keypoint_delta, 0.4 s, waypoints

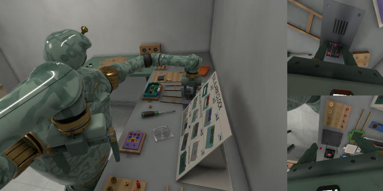R -165 323 253, -1 100 1, 98 1 21, 110. L 216 542 859, -8 100 4, 99 8 -12, 45. Base. Camera 1404, -6 51 86, 99 12 0

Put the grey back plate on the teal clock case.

R500500500 L440460554497498497513501499
